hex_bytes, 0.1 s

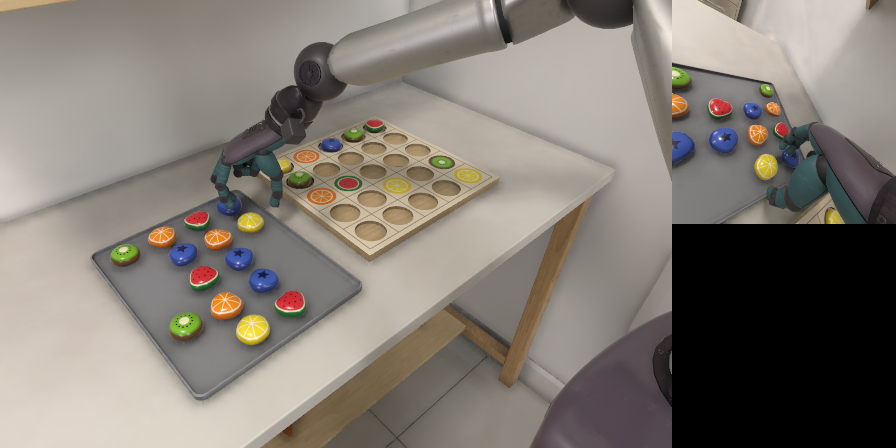R -135 450 627, -1 100 0, -100 -1 6, 56, tips 15 12 124, 24 83 126, 6 82 125, -10 40 65, -22 40 58. Camera 1256, 0 62 78, 100 0 0

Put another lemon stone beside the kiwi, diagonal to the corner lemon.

80380480F8008008006AE8008008008008008008008008008008008008097FA80F
